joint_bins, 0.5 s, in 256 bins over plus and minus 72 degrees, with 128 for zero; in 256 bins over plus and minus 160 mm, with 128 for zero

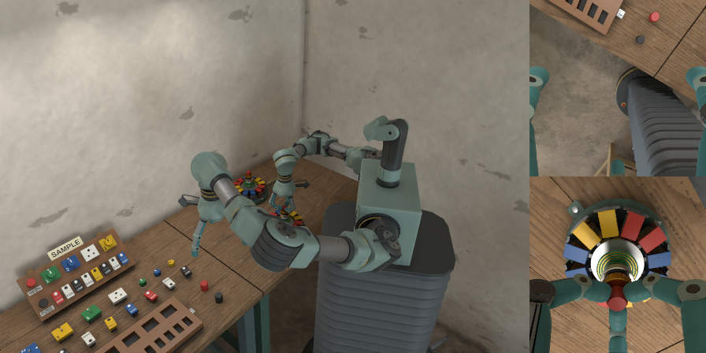R joints 72 51 -70 129 -141 126 131, 387 -229 122, 0 0 -100, 20 98 0, 14, tips 0 -16 131, 13 7 132, -12 7 132. L joints 128 42 -106 88 -107 126 -59, 489 262 380, 0 0 -100, 50 -86 0, 142, tips 0 82 147, 71 -41 147, -71 -41 147. Torso joints 373. Base. Camera 144 1078 1159, 20 -81 -55, -97 -23 -2

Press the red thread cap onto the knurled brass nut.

127 128 127 127 127 127 128 1 128 128 128 128 128 128 128 128 128 128 127 128 127 128 128 127 255 128 128 128 128 128 128 128 128 128 128 128 128 128
